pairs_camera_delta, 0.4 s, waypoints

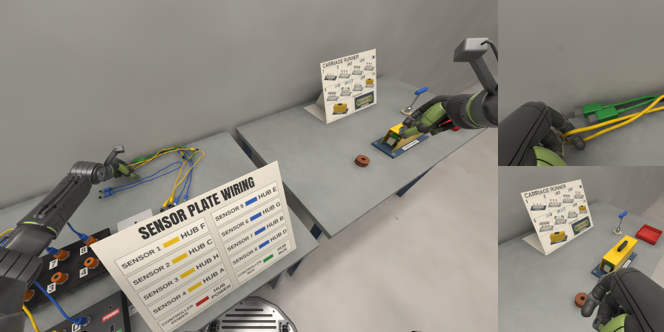R 361 -87 453, -37 37 85, 63 -57 52, 11, tips 17 29 106, 17 65 108, 6 44 74, -10 40 66, -22 39 60. L -477 30 788, 31 40 86, 68 54 -49, 22, tips 18 -21 124, 17 -71 123, 7 -45 63, -11 -43 56, -22 -42 51. Base. Head 0 48. Camera 620, 0 -67 -74

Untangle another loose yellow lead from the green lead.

R: position x=+0 y=+0 z=+0 thumb thumb_x=+0 thumb_y=+0 thumb_z=+0 index index_x=+0 index_y=+0 index_z=+0 middle middle_x=+0 middle_y=+0 middle_z=+0 ring ring_x=+0 ring_y=+0 ring_z=+0 little little_x=+0 little_y=+0 little_z=+0 | L: position x=-1 y=-1 z=-1 rotation rx=+0.0 ry=-0.1 rz=+0.1 grip=-1 thumb thumb_x=-2 thumb_y=-1 thumb_z=+0 index index_x=+0 index_y=+0 index_z=+0 middle middle_x=+0 middle_y=+1 middle_z=+1 ring ring_x=+0 ring_y=+0 ring_z=+0 little little_x=+1 little_y=+0 little_z=+0 | base forward=+0 left=+0 turn_left=+0.0 | head pan=-0.1 tilt=-0.1
